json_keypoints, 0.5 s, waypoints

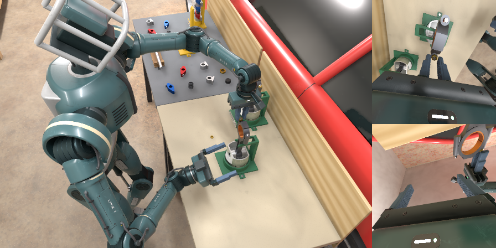R 487 -70 236, 88 30 37, -33 94 2, 110. L 534 119 257, 0 -2 -100, -93 -36 1, 17. Base. Camera 392 -715 1170, -5 65 -76, 100 9 0
{"right": {"points": [381.2, -106.8, 191.6, 508.2, -131.7, 235.0, 464.8, -9.2, 237.4]}, "left": {"points": [534.1, 120.5, 377.4, 516.4, 111.9, 257.6, 551.0, 125.2, 257.3]}, "base": [0.0, 0.0, 0.000]}

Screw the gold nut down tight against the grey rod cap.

{"right": {"points": [381.9, -106.8, 191.7, 508.8, -131.6, 235.3, 465.5, -9.1, 237.6]}, "left": {"points": [534.7, 120.1, 377.0, 522.1, 109.6, 257.2, 544.6, 128.0, 256.7]}, "base": [0.3, 0.1, 0.000]}
